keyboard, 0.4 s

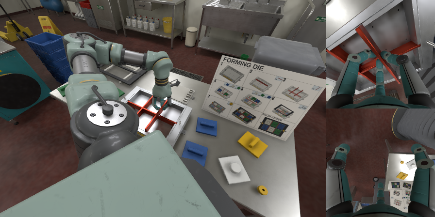R 456 255 -188, 0 100 0, -53 0 85, 142, tips 0 -82 147, 71 41 147, -71 41 147. L -5 520 447, 2 99 -11, 87 -7 -48, 12, tips 0 8 147, 14 -10 146, -13 -10 146. Base. Head 58 50. Camera 591, 0 76 64, 100 0 0

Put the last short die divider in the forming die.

L> d1 f12 x12
